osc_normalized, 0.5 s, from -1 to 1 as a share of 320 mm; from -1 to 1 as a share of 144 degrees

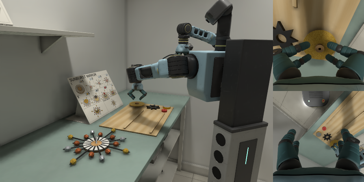R 323 39 334, 0 0 -100, 0 100 0, 112, tips 19 -66 131, 19 66 131, -19 66 131, -19 -66 131. L 587 232 56, -3 2 -100, 51 86 0, 35, tips 19 26 110, 19 -26 110, -19 -26 110, -19 26 111. Base. Camera -693 732 464, 91 -35 -24, -36 -93 1

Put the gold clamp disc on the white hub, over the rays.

[0.000, 0.000, 0.000, 0.000, 0.000, 0.000, -1.00, 0.000, 0.000, 0.000, 0.000, 0.000, 0.000, 0.000, 0.000, 0.000, 0.000, 0.000, 0.000, 0.003, 0.012, -0.054, 0.000, 0.000, 0.000, 0.36, 0.000, 0.000, 0.000, 0.000, 0.000, 0.000, 0.000, 0.000, 0.000, 0.000, 0.000, 0.000, 0.000, 0.000, 0.000]
